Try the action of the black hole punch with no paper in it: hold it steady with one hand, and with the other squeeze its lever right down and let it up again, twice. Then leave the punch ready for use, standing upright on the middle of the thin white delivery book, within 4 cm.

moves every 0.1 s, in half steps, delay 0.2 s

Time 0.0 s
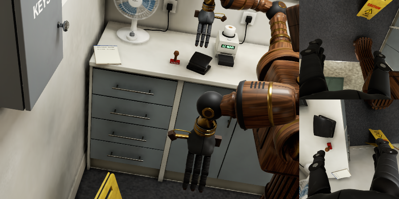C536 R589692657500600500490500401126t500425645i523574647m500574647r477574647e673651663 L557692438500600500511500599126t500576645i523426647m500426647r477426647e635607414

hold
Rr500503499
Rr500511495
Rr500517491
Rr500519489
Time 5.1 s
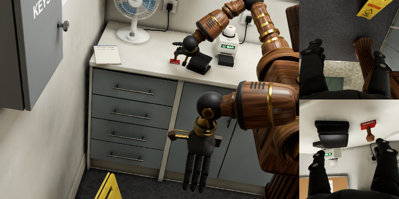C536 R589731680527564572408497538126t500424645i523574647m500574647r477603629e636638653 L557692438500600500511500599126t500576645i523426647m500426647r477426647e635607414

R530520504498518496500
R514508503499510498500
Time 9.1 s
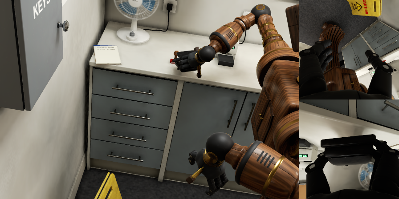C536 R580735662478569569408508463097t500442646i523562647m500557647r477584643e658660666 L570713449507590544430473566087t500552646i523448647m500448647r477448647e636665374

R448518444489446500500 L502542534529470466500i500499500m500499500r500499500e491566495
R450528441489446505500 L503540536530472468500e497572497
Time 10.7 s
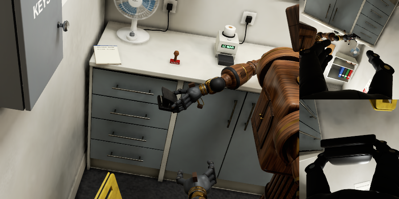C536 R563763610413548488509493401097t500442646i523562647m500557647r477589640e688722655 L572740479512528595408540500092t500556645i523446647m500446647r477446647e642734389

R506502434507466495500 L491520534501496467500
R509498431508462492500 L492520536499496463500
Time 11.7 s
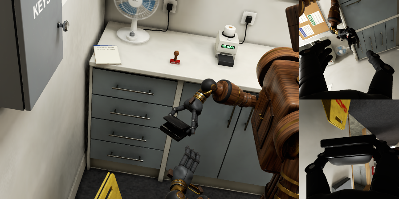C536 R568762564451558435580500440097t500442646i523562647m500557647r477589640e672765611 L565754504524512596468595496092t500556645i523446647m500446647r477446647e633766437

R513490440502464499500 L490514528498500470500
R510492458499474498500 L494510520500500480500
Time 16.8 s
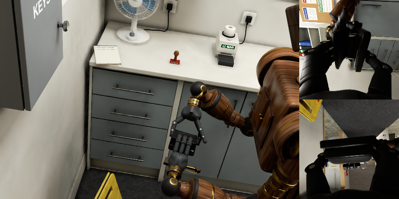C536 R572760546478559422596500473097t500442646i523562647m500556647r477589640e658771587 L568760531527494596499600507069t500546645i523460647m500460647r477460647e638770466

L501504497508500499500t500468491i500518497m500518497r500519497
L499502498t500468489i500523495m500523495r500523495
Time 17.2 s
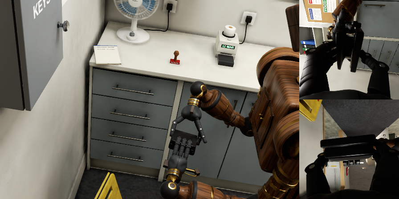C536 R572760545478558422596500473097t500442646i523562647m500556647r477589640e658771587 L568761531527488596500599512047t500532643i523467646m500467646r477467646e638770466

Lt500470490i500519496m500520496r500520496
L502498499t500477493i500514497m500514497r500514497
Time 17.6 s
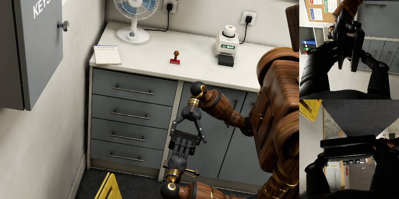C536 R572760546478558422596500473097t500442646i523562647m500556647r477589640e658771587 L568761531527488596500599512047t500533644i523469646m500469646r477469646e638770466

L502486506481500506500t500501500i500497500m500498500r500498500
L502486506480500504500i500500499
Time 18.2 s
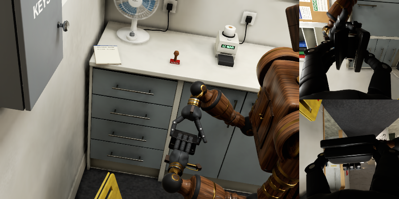C536 R572760546478558422596500473097t500442646i523562647m500557647r477589640e658771587 L568758532527504596496600497064t500544645i523462646m500462647r477462647e637770467

R487496516502506499500 L488484446485500505500t500520499i500478499
R475492533502514499500 L483478431485500505500t500517499i500490500m500490500r500490500
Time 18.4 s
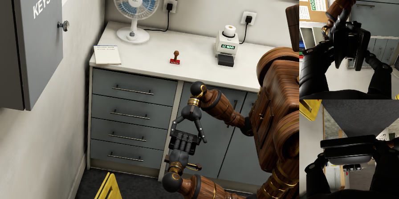C536 R572760546478558422596500473097t500442646i523562647m500556647r477589640e658771588 L568758528527509596495600492083t500551645i523450647m500450646r477451646e636770464

R461488552502522499500 L479472422t500504500i500499500m500500501r500500501
R451484567504528498500 L478468418503502501500t500498500i500503500m500503500r500503500
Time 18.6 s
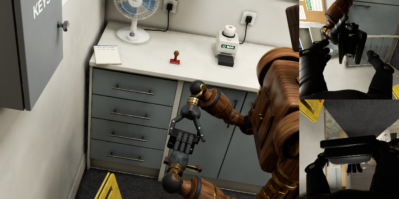C536 R569759549474559423595500468097t500442646i523562647m500556647r477589640e657770593 L566755521526515595493599486106t500562644i523439646m500439646r477439646e632769455

R439478581504532498500i500463500 L480470428511502500500r500502500
R432476590502536499500 L483474440513502499500i500502500
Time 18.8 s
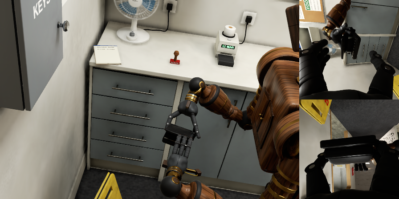C536 R563758557466560427591500458097t500442646i523562647m500556647r477589640e655768602 L563752512527515595493599486104t500562645i523440646m500441647r477441647e629767445

R428476596502538499500 L488480457510502498500
R428478596502538499500 L493486473508502499500
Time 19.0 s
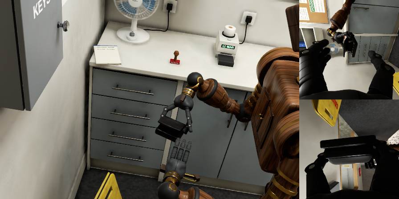C536 R555755567457561433584500446097t500442646i523562647m500556647r477589640e653764613 L561749505528510596493599491101t500560644i523442646m500442646r477442646e627765438

R430476596502538499500 L496494486
R430476596502538499500
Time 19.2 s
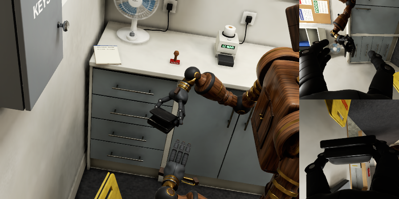C536 R547753578449562440576499435097t500442646i523562647m500556647r477589640e651759622 L560747501528507596494600494101t500560644i523442646m500442646r477442646e626763435

R431476597502538499500 L502498499
R432476599503538501500
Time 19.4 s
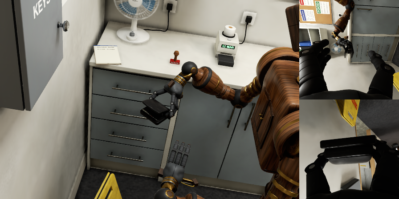C536 R539751589441563449565499424097t500442646i523562647m500556647r477589640e648755627 L560747501529507596494600495101t500560644i523442646m500442646r477442646e626763434

R434476599503538501500
R436476598503538501500
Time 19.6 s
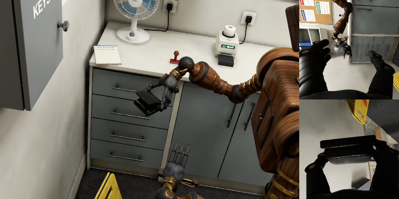C536 R531748600435563458554500416097t500442646i523562647m500556647r477589640e644752631 L560747501529507596494600495101t500560644i523442646m500442646r477442646e626763434

R436476600501538502500
R439476601500536500500
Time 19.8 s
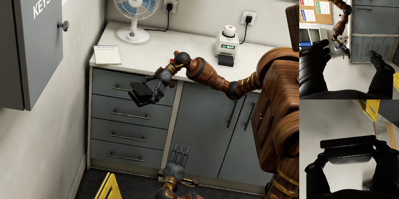C536 R523746612429563468541500409097t500442646i523562647m500556647r477589640e640749633 L560747501528507596494600495101t500560644i523442646m500442646r477442646e626763434

R440476602501536502500
R442476603501538502500
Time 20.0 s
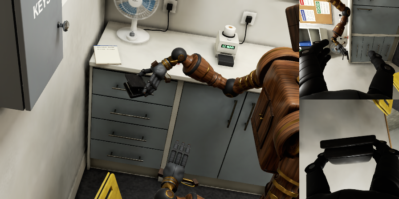C536 R516743623426563478528500404097t500442646i523562647m500556647r477589640e635746634 L560747501528507596494600495101t500560644i523442646m500442646r477442646e626763434

R444476603501536502500
R442476603501536502500
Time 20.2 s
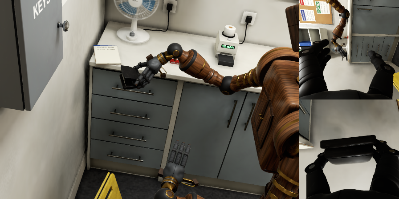C536 R509741635423563488515500401097t500442646i523562647m500556647r477589640e630744635 L560747501528507596494600495101t500560644i523442646m500442646r477442646e626763434

R443476605500538500500
R445474604500536500500
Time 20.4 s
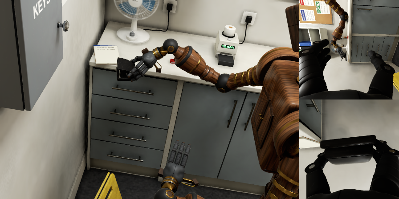C536 R503739647422562499501500400097t500442646i523562647m500556647r477589640e624740634 L560747501528507596494600495101t500560644i523442646m500442646r477442646e626763434

R444474603502536499500
R446474602502538499500
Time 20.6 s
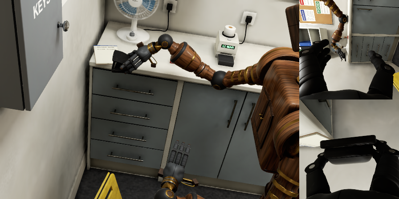C536 R496736659423563509487499401097t500442646i523562647m500556647r477589640e617735633 L560747501528507596494600495101t500560644i523442646m500442646r477442646e626763434

R449476594502534499500
R454476590503532501500
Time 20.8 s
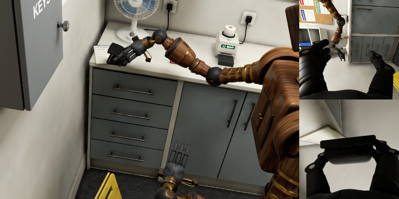C536 R490734672425563520473499404097t500442646i523562647m500556647r477589640e608729632 L560747501528507596494600495101t500560644i523442646m500442646r477442646e626763434

R462480578501528502500
R471482565501524502500
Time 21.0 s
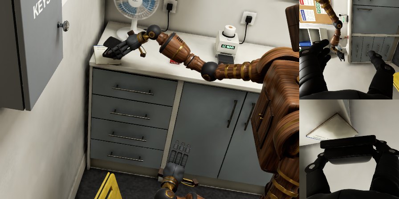C536 R485731682428563529462499407097t500442646i523562647m500556647r477589640e601720630 L560747501528507596494600495101t500560644i523442646m500442646r477442646e626763434

R477484552502520499500
R479484537502516499500
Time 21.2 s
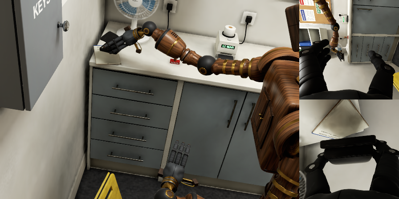C536 R482730691431563535454498411097t500442646i523562647m500556647r477589640e596712629 L560747501528507596494600495101t500560644i523442646m500442646r477442646e626763434

R485486522502510499500
R493492505502504499500
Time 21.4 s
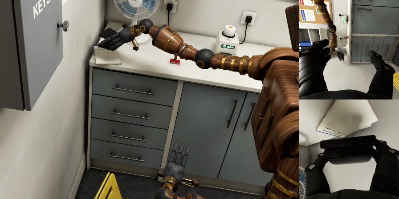C536 R479729696433563540448499415097t500442646i523562647m500556647r477589640e591702628 L560747501528507596494600495101t500560644i523442646m500442646r477442646e626763434

hold
hold
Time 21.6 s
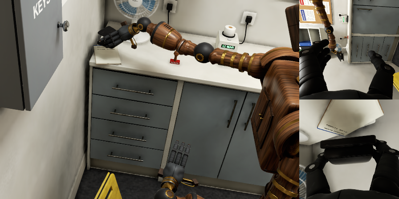C536 R479728697434563541446499416097t500442646i523562647m500556647r477589640e590697628 L560747501528507596494600495101t500560644i523442646m500442646r477442646e626763434

hold
hold
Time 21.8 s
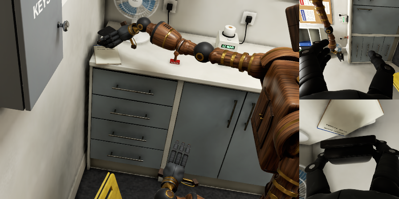C536 R478728697434563541446499416097t500442646i523562647m500556647r477589640e590697628 L560747501529507596494600495101t500560644i523442646m500442646r477442646e626763434

hold
R501492497
hold
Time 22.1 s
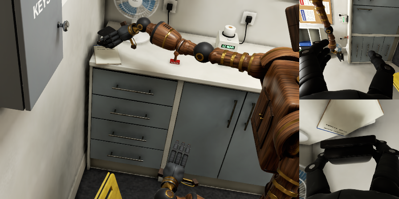C536 R478728696434563541446499416097t500442646i523562647m500556647r477589640e590697628 L560747501529507596494600495101t500560644i523442646m500442646r477442646e626763434

hold
hold
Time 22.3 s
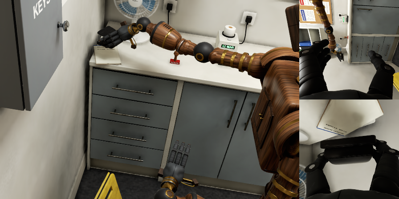C536 R478728696434563541447499416097t500442646i523562647m500556647r477589640e590697628 L560747501529507596494600495101t500560644i523442646m500442646r477442646e626763434

R501498497 L504500498
R502508499e500518500 L504512498e499514498
R502524499e500534500 L502528499e499530498
